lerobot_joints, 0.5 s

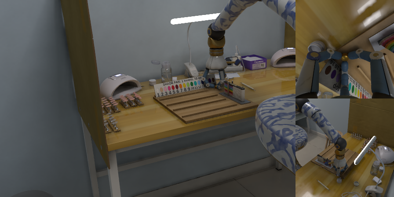R joints -4 56 3 72 -3 52 -113, 632 58 15, -1 0 -100, -50 87 0, 19, tips 0 -17 133, 15 9 133, -15 9 133. Torso joints 473. Base. Camera -647 690 477, 92 -22 -33, -26 -96 -8
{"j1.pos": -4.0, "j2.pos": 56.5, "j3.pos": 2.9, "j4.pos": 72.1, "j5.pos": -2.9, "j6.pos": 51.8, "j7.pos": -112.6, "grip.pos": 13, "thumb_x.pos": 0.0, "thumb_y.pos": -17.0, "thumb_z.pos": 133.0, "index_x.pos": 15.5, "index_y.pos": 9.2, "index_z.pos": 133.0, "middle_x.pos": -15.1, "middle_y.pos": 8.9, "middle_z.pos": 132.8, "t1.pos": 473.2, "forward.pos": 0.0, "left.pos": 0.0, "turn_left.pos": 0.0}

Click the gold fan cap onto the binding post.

{"j1.pos": -4.0, "j2.pos": 56.5, "j3.pos": 2.9, "j4.pos": 72.1, "j5.pos": -2.9, "j6.pos": 51.8, "j7.pos": -112.6, "grip.pos": 0, "thumb_x.pos": 0.0, "thumb_y.pos": -3.4, "thumb_z.pos": 124.5, "index_x.pos": -2.4, "index_y.pos": -0.9, "index_z.pos": 119.8, "middle_x.pos": 1.8, "middle_y.pos": -1.1, "middle_z.pos": 120.4, "t1.pos": 473.2, "forward.pos": 0.0, "left.pos": -0.1, "turn_left.pos": 0.0}
